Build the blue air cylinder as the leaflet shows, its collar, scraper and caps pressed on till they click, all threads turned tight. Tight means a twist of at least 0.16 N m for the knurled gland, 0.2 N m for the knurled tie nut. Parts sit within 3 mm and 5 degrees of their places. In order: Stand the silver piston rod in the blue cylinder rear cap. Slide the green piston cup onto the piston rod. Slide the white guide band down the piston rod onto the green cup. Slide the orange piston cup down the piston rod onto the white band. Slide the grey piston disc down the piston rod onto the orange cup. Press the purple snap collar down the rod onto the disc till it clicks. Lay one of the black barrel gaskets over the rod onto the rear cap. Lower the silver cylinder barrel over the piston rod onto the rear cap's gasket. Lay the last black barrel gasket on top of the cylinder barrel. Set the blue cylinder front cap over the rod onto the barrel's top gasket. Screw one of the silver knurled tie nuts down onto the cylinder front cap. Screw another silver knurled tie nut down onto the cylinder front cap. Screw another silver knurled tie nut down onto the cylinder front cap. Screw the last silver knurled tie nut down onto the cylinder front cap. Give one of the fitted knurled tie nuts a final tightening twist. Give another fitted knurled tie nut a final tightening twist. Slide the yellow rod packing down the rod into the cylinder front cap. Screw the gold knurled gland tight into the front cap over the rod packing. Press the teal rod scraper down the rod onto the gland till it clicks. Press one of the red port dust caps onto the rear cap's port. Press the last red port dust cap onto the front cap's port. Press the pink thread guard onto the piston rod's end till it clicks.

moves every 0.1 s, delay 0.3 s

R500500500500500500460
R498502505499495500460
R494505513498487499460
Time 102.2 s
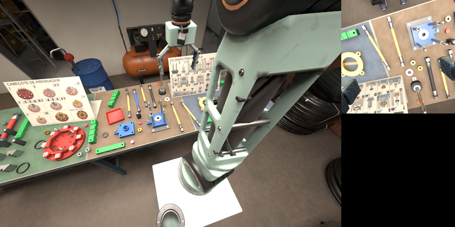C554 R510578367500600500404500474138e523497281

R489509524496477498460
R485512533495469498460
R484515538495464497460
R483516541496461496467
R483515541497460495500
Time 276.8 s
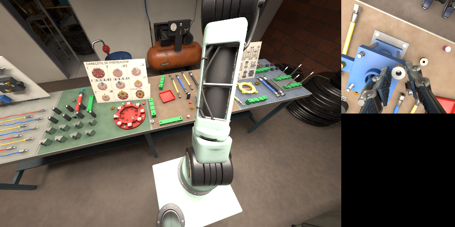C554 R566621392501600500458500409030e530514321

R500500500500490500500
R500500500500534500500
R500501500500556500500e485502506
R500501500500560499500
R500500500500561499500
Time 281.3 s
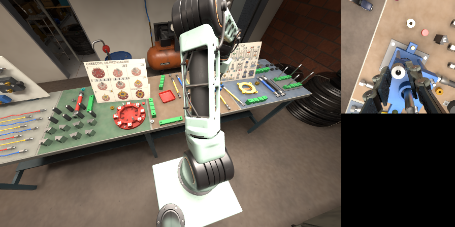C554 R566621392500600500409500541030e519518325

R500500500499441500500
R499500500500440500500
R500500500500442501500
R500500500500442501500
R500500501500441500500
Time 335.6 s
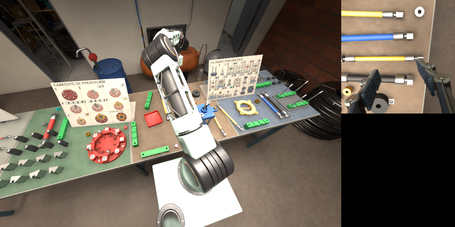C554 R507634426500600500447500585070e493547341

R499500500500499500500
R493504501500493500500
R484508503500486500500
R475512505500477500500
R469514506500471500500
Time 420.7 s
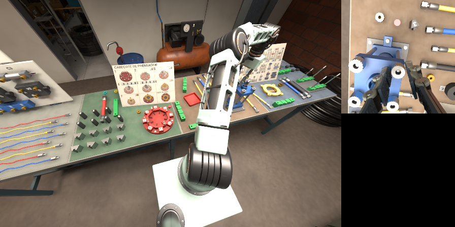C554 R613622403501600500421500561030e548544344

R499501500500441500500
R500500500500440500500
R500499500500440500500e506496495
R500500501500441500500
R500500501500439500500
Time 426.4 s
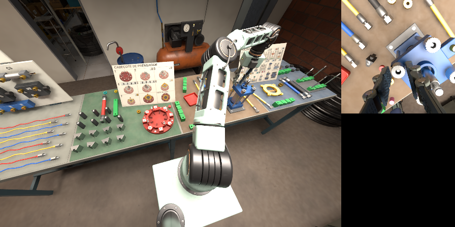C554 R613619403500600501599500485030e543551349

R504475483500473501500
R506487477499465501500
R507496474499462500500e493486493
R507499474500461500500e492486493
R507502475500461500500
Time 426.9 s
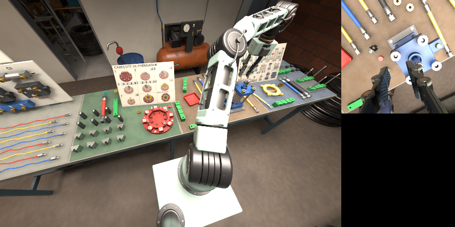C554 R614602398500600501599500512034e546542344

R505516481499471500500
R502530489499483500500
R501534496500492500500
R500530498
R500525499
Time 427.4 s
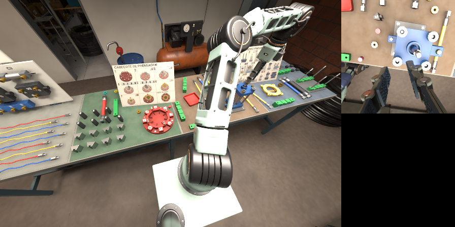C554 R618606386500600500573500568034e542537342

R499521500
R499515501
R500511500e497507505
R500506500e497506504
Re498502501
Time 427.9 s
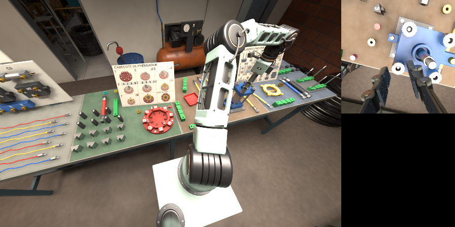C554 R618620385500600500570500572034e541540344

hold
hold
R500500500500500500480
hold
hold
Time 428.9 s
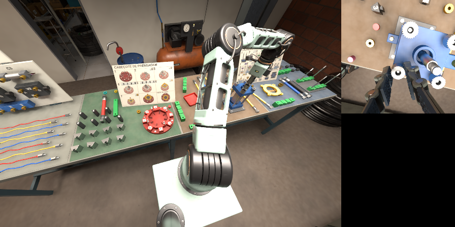C554 R618623385500600500570500572024e541542345

R500499500500525500500
R500499499500529500500
R500499499500526500500
R500499500500521500500
R499500500500517500500
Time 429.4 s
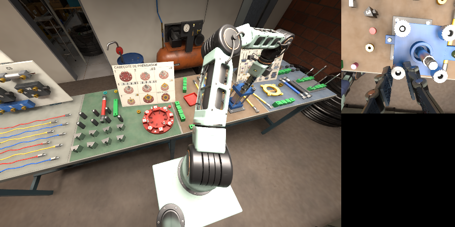C554 R618623385500600500587500550024e540543345

R499500500500513500500
R500500500500509500500
hold
hold
R500500499500501500510
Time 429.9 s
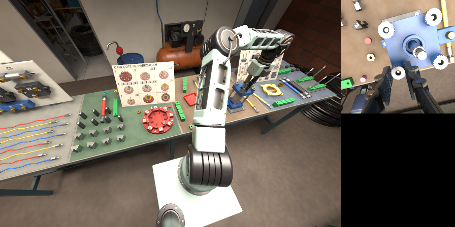C554 R618623386500600500597500525024e540544346

R500500499500501500506
hold
hold
hold
hold
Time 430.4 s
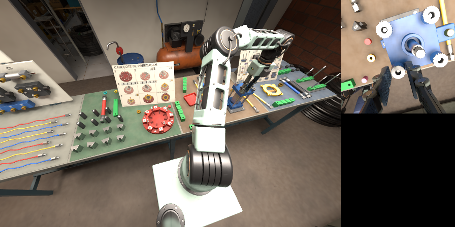C554 R618622385500600500597500524030e540544346

R500490501
R500479501
R500467500e501491495
R499460501500499500504e502490494
R495459507500491500500
R492462512499481500500
R490471516499475500500
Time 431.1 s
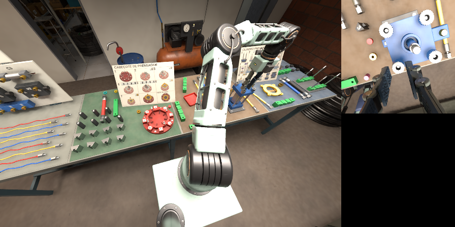C554 R618612386500600500597500524030e540541344

R489482517500473501500
R489489516500475501500
R492492512500480500500
R495494508500487500500
R497496505501492500500
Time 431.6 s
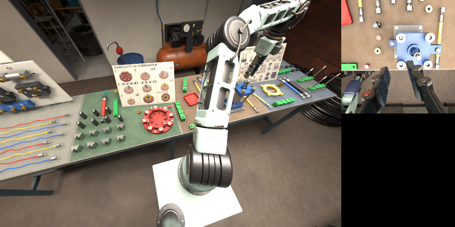C554 R613596393500600500581500559034e543537341

R498498503
R499499501500499500500
hold
R500501500
hold
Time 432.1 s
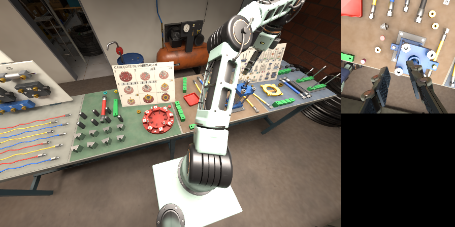C554 R610594396501600500569499572034e543536341

B500496500
B501488500
B502480500
R502501501500500501500 B502474500
B502470500
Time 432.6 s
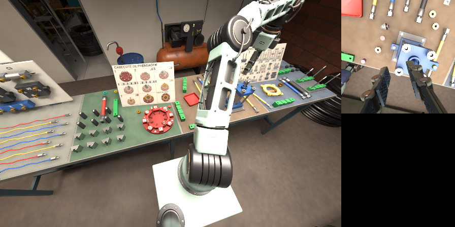C554 R611594396501600500569500573034e544536341

B502469500
B503469500
B503473500
B502479500
B501486500
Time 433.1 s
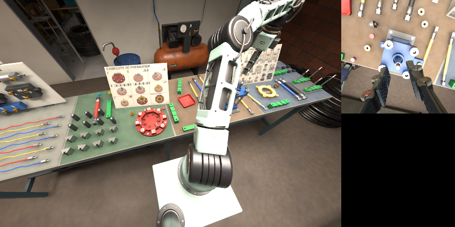C554 R610594396500600500569500573034e545537341

hold
hold
hold
hold
hold
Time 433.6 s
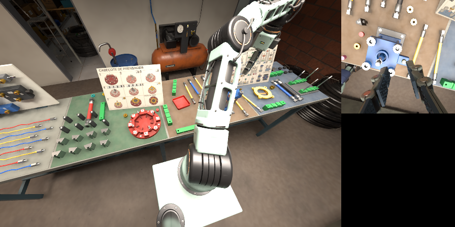C554 R610594396500600500569500573034e543537341

hold
hold
R498506503500494500500
R496512507500488500500
R495515508500486500500
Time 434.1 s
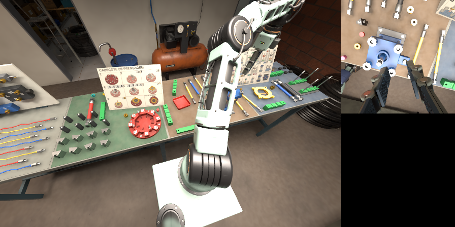C554 R610594396500600500569500573034e544537341

R495513507500487500500
R497510506501490500500
R498507504501494500500
R499503501500497500500
R500501500
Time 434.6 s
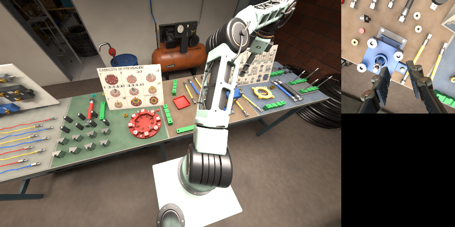C554 R608600400500600500551500586034e542538342

R500500500
hold
R500501500
R500509500
R500518500
R500525500
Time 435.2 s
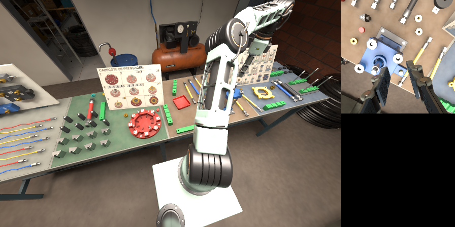C554 R608601400500600500549500587034e542538342

R501528499
R501525500
R500522500
R499520500e495508505
R500517500
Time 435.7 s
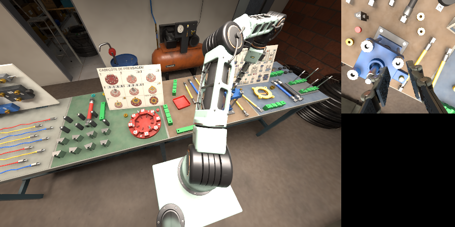C554 R608614400500600500549500587034e541541344

R500513500
R500510500
R500505500
hold
hold
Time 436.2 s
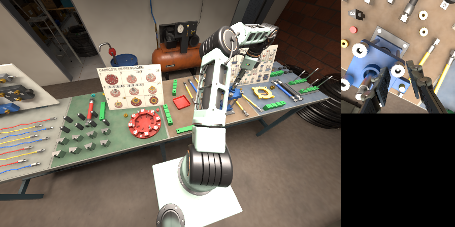C554 R608622400500600500549500587034e539544346

R500500500500500500480
hold
hold
hold
hold
hold
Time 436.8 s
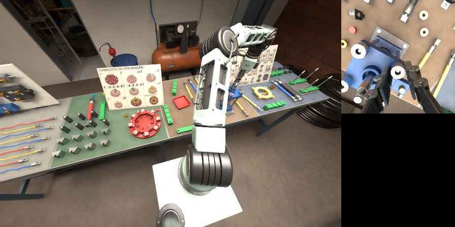C554 R608623400500600500549500587025e539544346

R500500500500502500500
R500500500500513499500
R500500500500525499500
R500499500500528500500
R501499500500526500500
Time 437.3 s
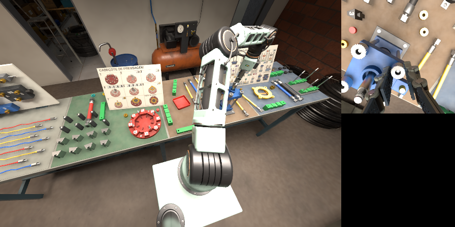C554 R608623400501600500555500584024e539544346

R501500500501521500500
R500500500501516500500
R501499500500511500500
R501499500500508500500
R501499500500505500500
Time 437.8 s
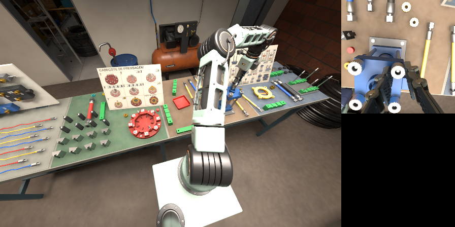C554 R608623400500600501584499555024e538546347

hold
hold
R500499501500501500510
R500499501500501500506
R500500500
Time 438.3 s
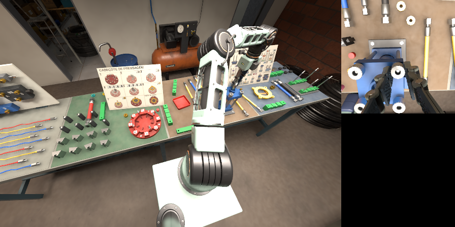C554 R608623400500600500587500549024e538546347

hold
hold
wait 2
R500489500e499498499
R500476500e499495497
R499462500
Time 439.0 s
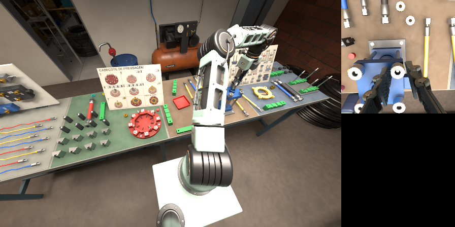C554 R608622400500600500588500548030e538546347

R497456500500497500540
R485469504501484501540
R471486509502469501540
R463502513502461502535
R461509513501459503500e482495498
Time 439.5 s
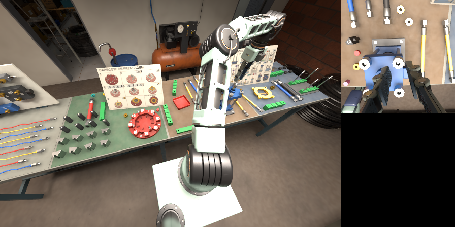C554 R607606400500600501585499552032e538540344

R463512512501459503500
R461513513501459503500
R460512513500458503500
R461513512500458503500
R462513512499458504500
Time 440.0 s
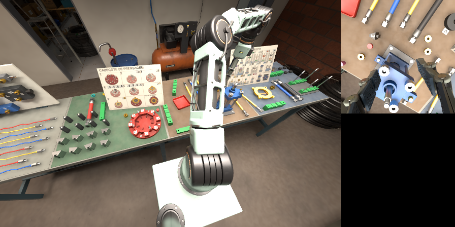C554 R587609406495600502529500596071e529536342

R463512512499460504500
R465511512499462503500e493511507
R468510510499465503500
R473508508498471502500
R479507506499477502500
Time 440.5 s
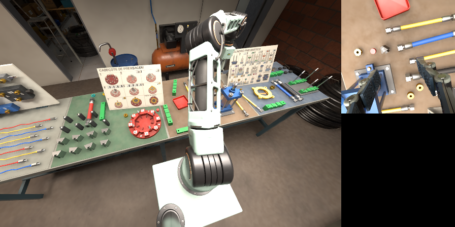C554 R566615413490599495453500588071e525539344

R486505505499484501500
R491503503500490501500
R496502501500496501500
R499500500
hold
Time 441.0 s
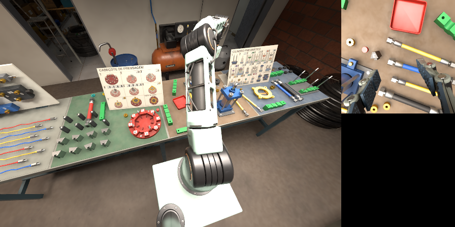C554 R555619417492599488419501559071e523543346

hold
hold
B500502500
B500505500
B500508500
B500512500
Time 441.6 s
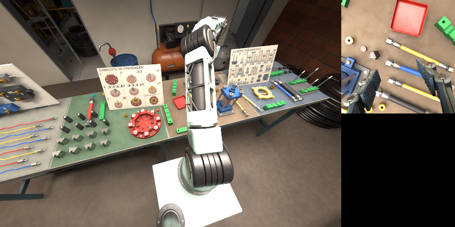C554 R554619417491599487418500557071e523543346

B500515500
B500518500
B500521501
B500524501
B499527500
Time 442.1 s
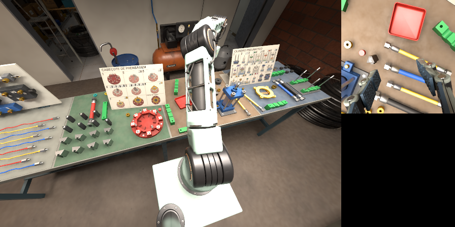C554 R554619417491599487418500557071e523543346

B499529500
B500531500
B500532501
B500534501
B500537500
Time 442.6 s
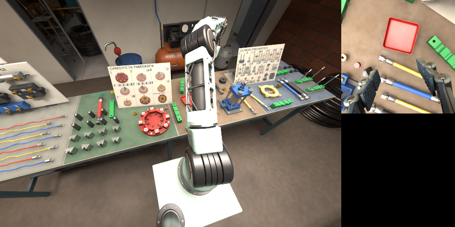C554 R554619417491599488418500557071e522543346

B500538500
B499539500
B499539501
B500539501
B500538501
